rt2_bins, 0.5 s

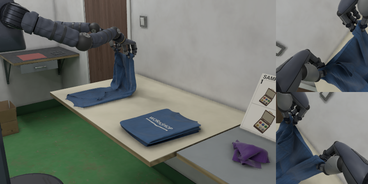R 768 -86 1074, 25 1 -97, 90 35 24, 3, tips 15 34 126, 23 53 126, 4 53 128, -13 48 122, -28 49 109. L 773 93 1075, 26 1 -97, -91 33 -24, 0, tips 15 -40 125, 22 -53 126, 4 -51 126, -13 -47 122, -27 -48 110. Base. Camera -247 -1760 1489, 51 80 -32, 84 -54 -2

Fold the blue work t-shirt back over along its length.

0 93 128 125 128 135 128 255 128 128 128 128 128 128 128 128 128 128 128 128 128 128 128 93 128 125 127 136 127 255 128 128 128 128 128 128 128 128 128 128 128 128 128 128 128 128 128 128
